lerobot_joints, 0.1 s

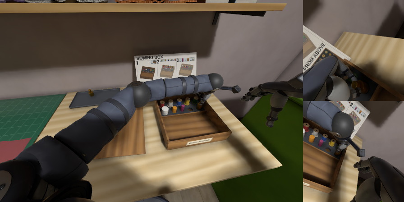R joints -22 130 33 118 106 -45 33, 495 -225 1036, 0 0 -100, 94 34 0, 96, tips 15 -12 123, 21 106 124, 4 106 125, -13 107 122, -28 104 102. L joints 86 -5 -86 55 51 -74 66, 675 -90 875, 0 0 -100, -100 -3 0, 5, tips 15 -32 124, 16 -59 125, 7 -45 62, -10 -42 56, -22 -42 51. Torso joints 589. Base. Head 20 42. Camera 129 28 1307, 70 25 -67, 34 -94 0
{"right_j1.pos": -21.7, "right_j2.pos": 130.1, "right_j3.pos": 32.7, "right_j4.pos": 118.0, "right_j5.pos": 105.6, "right_j6.pos": -44.6, "right_j7.pos": 32.9, "right_grip.pos": 100, "right_thumb_x.pos": 14.9, "right_thumb_y.pos": -12.0, "right_thumb_z.pos": 123.1, "right_index_x.pos": 21.1, "right_index_y.pos": 105.6, "right_index_z.pos": 124.2, "right_middle_x.pos": 3.9, "right_middle_y.pos": 106.3, "right_middle_z.pos": 125.3, "right_ring_x.pos": -12.5, "right_ring_y.pos": 106.7, "right_ring_z.pos": 121.6, "right_little_x.pos": -28.2, "right_little_y.pos": 104.4, "right_little_z.pos": 102.2, "left_j1.pos": 85.9, "left_j2.pos": -4.6, "left_j3.pos": -86.1, "left_j4.pos": 55.4, "left_j5.pos": 50.9, "left_j6.pos": -74.5, "left_j7.pos": 65.9, "left_grip.pos": 5, "left_thumb_x.pos": 14.7, "left_thumb_y.pos": -32.2, "left_thumb_z.pos": 124.4, "left_index_x.pos": 15.7, "left_index_y.pos": -58.8, "left_index_z.pos": 125.1, "left_middle_x.pos": 6.8, "left_middle_y.pos": -45.2, "left_middle_z.pos": 62.4, "left_ring_x.pos": -10.0, "left_ring_y.pos": -42.2, "left_ring_z.pos": 56.1, "left_little_x.pos": -21.9, "left_little_y.pos": -41.7, "left_little_z.pos": 50.6, "t1.pos": 588.6, "forward.pos": 0.0, "left.pos": 0.0, "turn_left.pos": 0.0, "pan.pos": 19.9, "tilt.pos": 41.9}

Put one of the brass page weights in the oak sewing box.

{"right_j1.pos": -21.7, "right_j2.pos": 130.1, "right_j3.pos": 32.7, "right_j4.pos": 118.0, "right_j5.pos": 105.6, "right_j6.pos": -44.6, "right_j7.pos": 32.9, "right_grip.pos": 100, "right_thumb_x.pos": 14.9, "right_thumb_y.pos": -12.0, "right_thumb_z.pos": 123.1, "right_index_x.pos": 21.1, "right_index_y.pos": 105.6, "right_index_z.pos": 124.2, "right_middle_x.pos": 3.9, "right_middle_y.pos": 106.3, "right_middle_z.pos": 125.3, "right_ring_x.pos": -12.6, "right_ring_y.pos": 106.7, "right_ring_z.pos": 121.6, "right_little_x.pos": -28.2, "right_little_y.pos": 104.3, "right_little_z.pos": 102.2, "left_j1.pos": 85.9, "left_j2.pos": -4.6, "left_j3.pos": -86.1, "left_j4.pos": 55.2, "left_j5.pos": 50.9, "left_j6.pos": -74.4, "left_j7.pos": 65.8, "left_grip.pos": 0, "left_thumb_x.pos": 16.9, "left_thumb_y.pos": -51.8, "left_thumb_z.pos": 117.6, "left_index_x.pos": 18.6, "left_index_y.pos": -40.2, "left_index_z.pos": 117.5, "left_middle_x.pos": 6.8, "left_middle_y.pos": -45.2, "left_middle_z.pos": 62.3, "left_ring_x.pos": -10.5, "left_ring_y.pos": -41.7, "left_ring_z.pos": 56.8, "left_little_x.pos": -21.5, "left_little_y.pos": -41.8, "left_little_z.pos": 50.5, "t1.pos": 588.6, "forward.pos": 0.0, "left.pos": 0.0, "turn_left.pos": 0.0, "pan.pos": 19.9, "tilt.pos": 42.0}
